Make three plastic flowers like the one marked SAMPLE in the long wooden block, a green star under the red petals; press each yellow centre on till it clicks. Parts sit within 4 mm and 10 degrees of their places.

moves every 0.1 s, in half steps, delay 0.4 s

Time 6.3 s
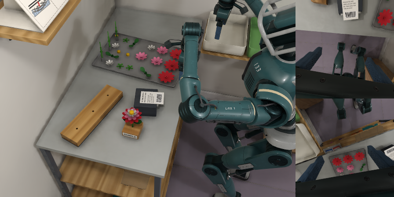C550 R583715534499600500459499409110e620695591 L539723476500600500541500591110e536697406

hold
R500496500 L500496500
R500484500e500482500 L500484500e500482500
R500466500e500466500 L500466500e500466500
R500452500e500456500 L500452500e500456500
R500448500e499454498 L500448500e501454502
R500454500e499456498 L500452500e501456502
R500462500e500460500 L500462500e500462500
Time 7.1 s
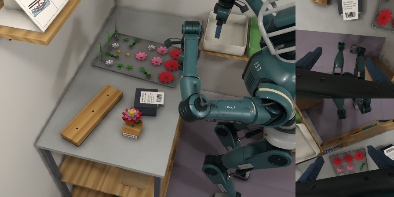C550 R583712534499600500459499409110e620693591 L539721476500600500541500591110e536696406

R500462500e500460500 L500462500e500462500
R500462500e500460500 L500462500e500460500
R500458500e500460500 L500458500e500458500
R500462500e499462502 L500464500e500460500
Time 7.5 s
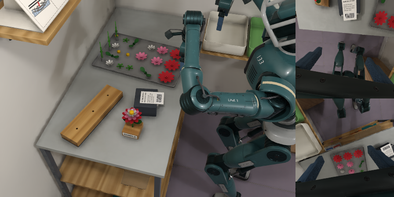C550 R584702534499600500459499409110e620684590 L539710476500600500541500591110e536686406

R500476500e501468502 L500476500e499468498
hold
R500500500
hold
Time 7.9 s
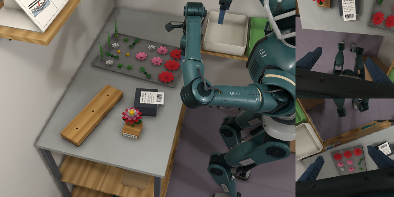C550 R583692534499600500459499409110e620673590 L539701476500600500541500591110e536675406

hold
hold
B500500502
B501499509
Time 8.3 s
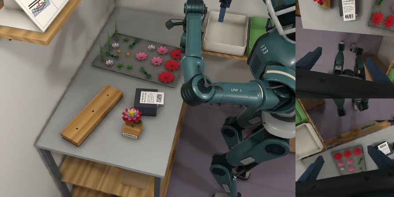C550 R583691534499600500459499409110e620671591 L539700476500600500541500591110e536673406

B503498522
B505497535
B506496547
B507495557
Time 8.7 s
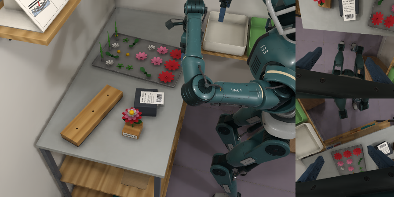C550 R583691534499600500459499409110e620671591 L539700476500600500541500591110e536673406

B508494565
B509494572
B510494576
B510494577
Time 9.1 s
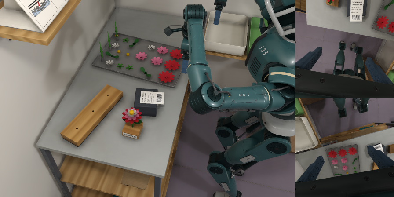C550 R575691529499600500470499405110e607671590 L537700466500600500530500595110e541673398

B510493576
B509493574
B508494568
B507495561
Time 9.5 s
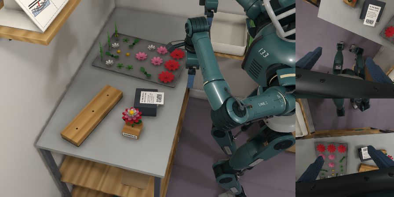C550 R559691515499600500494499400110e573671581 L538700445500600500506500600110e560673378

B507496551
B505497540
B503498528
B502498515
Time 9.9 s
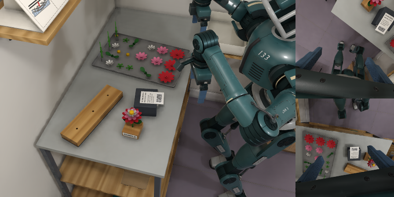C550 R550691502499600499513499401110e554671572 L542700430500600500488500599110e574673369

B501499505
B500500501
B500500503
B501500505
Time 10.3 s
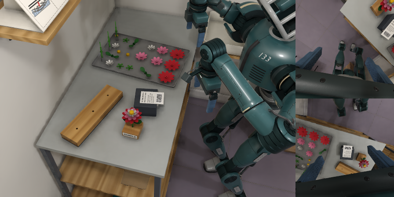C550 R546691494499600499523500403110e541671562 L546700421500600500477500597110e586673364

B501499507
B501499508
B501499510
B501499512
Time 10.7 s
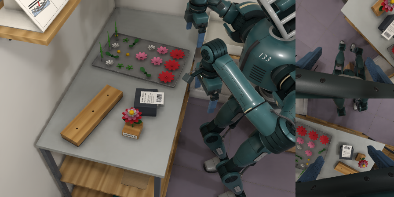C550 R546691493499600499524499403110e539671561 L546700420500600500476500597110e587673363

B502499513
B502499514
B502499514
B502498515
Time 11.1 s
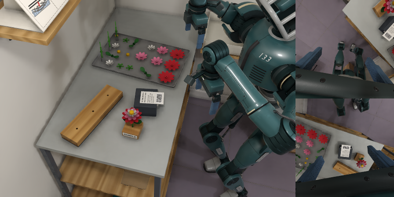C550 R545691491499600499527499404110e537671559 L547700418500600500473500596110e589673362

B502498516
B502498517
B502499518
B502499518
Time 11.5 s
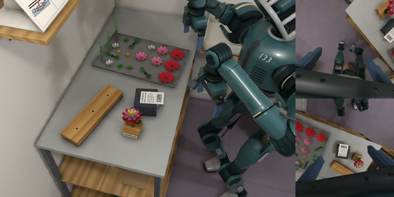C550 R543691488499600499531499405110e533671555 L549700415500600500469500595110e593673361

B502498518
B502498518
B502498518
B502499517
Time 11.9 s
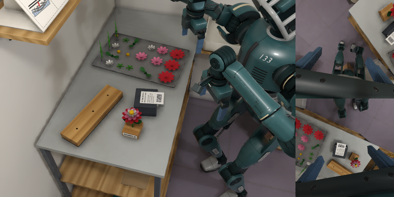C550 R542691484499600499536499407110e528671551 L551700411500600500465500594110e598673360

B502499516
B502499515
B502498515
B502498514
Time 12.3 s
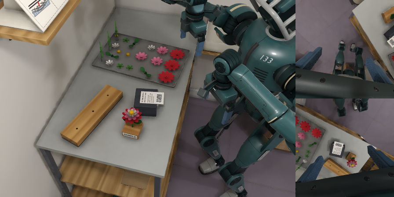C550 R541691479499600499541499409110e524671545 L554700408500600500460500591110e604673359

B502499513
B501499511
B501499510
B501499508
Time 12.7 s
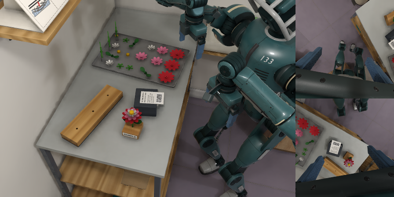C550 R540691476499600499545499411110e520671541 L556700404500600500455500590110e608673358

B501500507
B501500505
B500500503
hold
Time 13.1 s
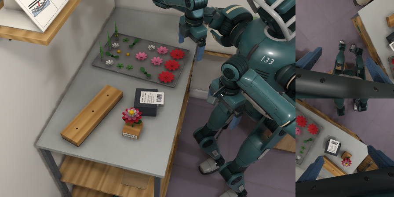C550 R540691473499600499548499412110e517671537 L558700402500600500453500588110e612673357

B500500501
hold
B500500501
B500499502
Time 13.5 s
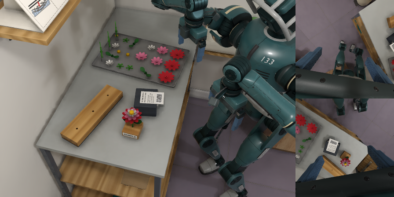C550 R539691472500600499549499413110e516671535 L559700401500600500451500587110e613673357

B500499503
B501500503
B501500504
B501500504
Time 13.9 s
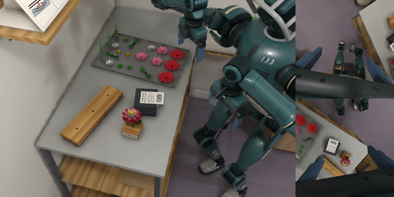C550 R539691471500600499549499413110e515671535 L559700401500600500451500587110e614673357

B500499505
B500499505
B501499506
B501500506
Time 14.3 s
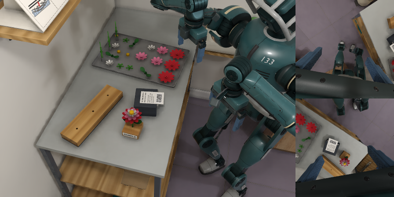C550 R539691470500600499550499413110e514671533 L560700400500600500450500587110e615673357

B501500507
B501500507
B501499507
B501499508
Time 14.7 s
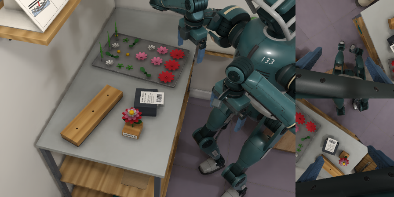C550 R539691469499600499551499414110e513671532 L561700400500600500449500586110e616673357

B501499508
B501499508
B501499508
B501499509
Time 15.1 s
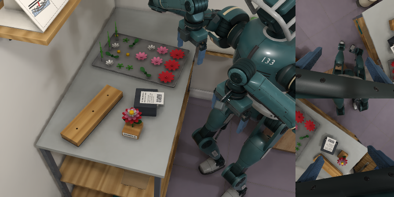C550 R539691468500600499553499415110e512671530 L562700398500600500447500585110e618673357

B501499509
B501500509
B501500509
B501499509
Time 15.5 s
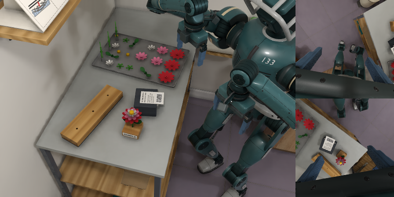C550 R538691465500600499556499417110e510671526 L564700397500600500445500583110e621673357

B501499509
B501499509
B501499509
B501499509
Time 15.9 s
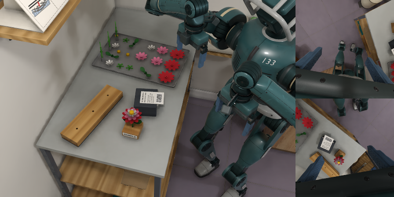C550 R539691463500600499557499418110e509671524 L565700395500600500443500582110e624673356

B501499509
B501499508
B501499508
B501500508
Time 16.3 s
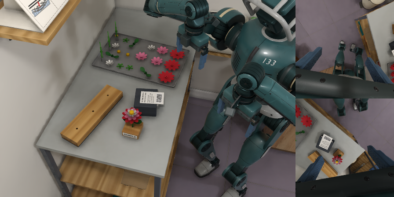C550 R538691461500600499560499420110e507671521 L567700394500600500441500580110e626673357

B501500508
B501499507
B501499506
B501499506
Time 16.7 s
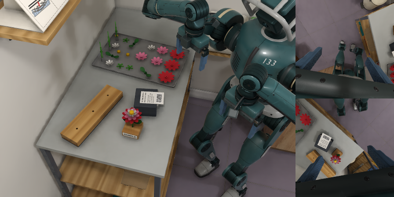C550 R538691459500600499562499421110e505671518 L569700392500600500439500579110e629673357

B501500506
B500500505
B500500505
B500499504
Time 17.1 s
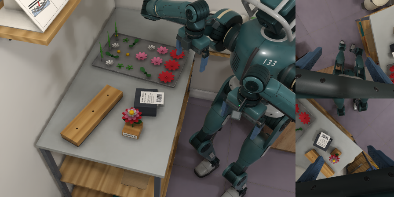C550 R538691457500600499563499423110e504671515 L570700391500600500437500578110e631673357

B501499504
hold
B501500502
B500500502
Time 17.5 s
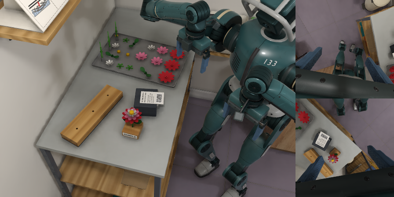C550 R539691456500600499564499424110e503671514 L571700390500600500436500577110e633673357

hold
hold
B500500502
B501500507
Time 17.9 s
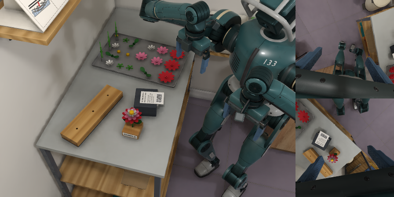C550 R538691455500600499565499424110e502671512 L572700390500600500435500576110e634673357

L500500500 B502499510
B501499510
hold
hold
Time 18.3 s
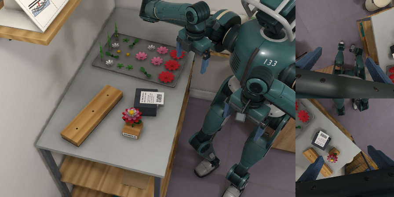C550 R539691454500600499566499425110e502671511 L572700389500600500434500575110e635673357

hold
hold
hold
hold
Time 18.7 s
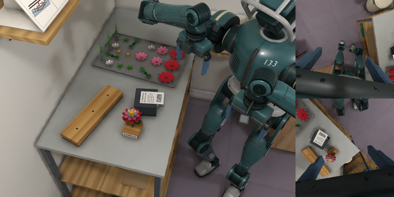C550 R539691453500600499567499426110e501671509 L574700389500600500433500574110e637673358

R504502499499502496500
R509506498498504487500
R513510498496506480500
R518512497495508474500
R523512494496510465500e491526524
R527508494494514458500e491530531
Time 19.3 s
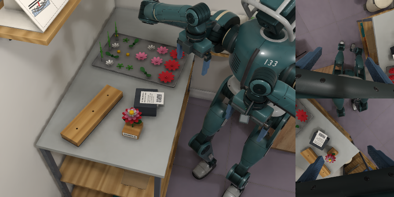C550 R540692453504600498566496425110e501672510 L574700389500600500433500574110e637673358

R530504492494518452500e491534535
R531498488493522446500e492538541
R527488485493528439500
R522478482493534433500
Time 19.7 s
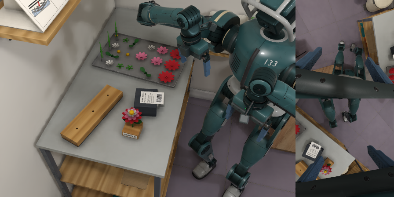C550 R543694452524597494559481422110e499676513 L574700389500600500433500574110e637673358

R513468479495538427500
R495458474498544424500e506542562
R474450467499550422500
R450446464500556418500
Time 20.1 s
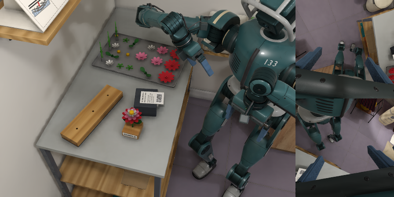C550 R550692449559579482531458415110e498684521 L574700389499600500433500574110e637673358

R423448466503560413500
R390454469506564412500
R361470475510570411500
R335492487512576412500
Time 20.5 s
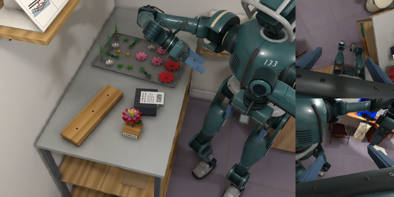C550 R547683443582536456474455415110e499694534 L574700389500600500433500574110e637673358

R312516506515578410500
R299544529519580412500
R293574554520584414500
R299596583522586421500
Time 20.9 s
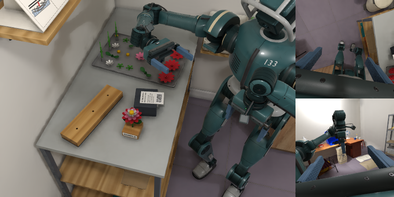C550 R522675437559491420419496441110e504701550 L574700389500600500433500574110e637673358

R316608609523588430500
R335608632524586442500
R356600644527582458500
R376588653534578471500e527472521
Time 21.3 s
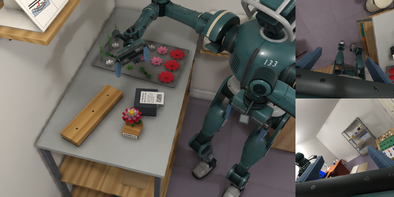C550 R479686445493485401418557497110e515700565 L574700389500600500433500574110e637673358

R401574654538570478500e521484515
R422564654541562481500e515490511
R446560651544554480500e512490508
R467556645544546478500e510494507
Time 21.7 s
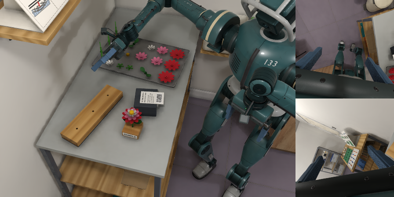C550 R445708473437516424461578549110e524693574 L574700389500600500433500574110e637673358

R485550638541542475500e510496507
R502546630538536472500e509492505
R516542618535530469500e509494505
R526536606532526470500e507496504
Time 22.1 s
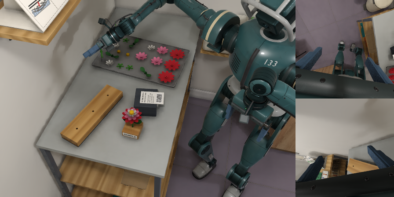C550 R430722506417544467501561579110e528689577 L574700389500600500433500574110e637673358

R531528591528524471500e505500504
R535524578521520471500
R534520567519516472500
R533514556516512476500
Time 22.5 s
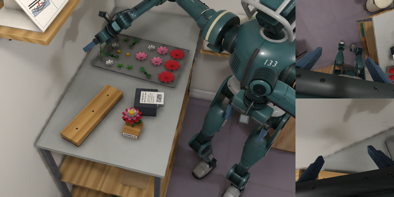C550 R431732533425566502533534588110e531688579 L574700389500600500433500574110e637674358

R530510545512510481500
R526508533509506484500e505502504
R518506522506504487500
R511504512502504492500
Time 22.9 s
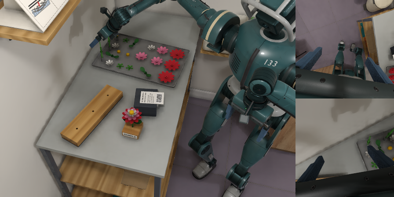C550 R438737549442578523549511586110e532687579 L574700389500600500433500574110e637673358

R505502506501502496500
hold
hold
R494496513500498500500
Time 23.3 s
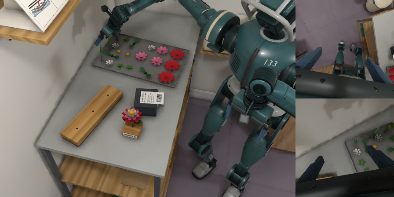C550 R443739556452582530554501584110e533686580 L574700389500600500433500574110e637673358

R487492528499492502500
R480500544498484501500
R473514554498476499460
R472532556500470500460
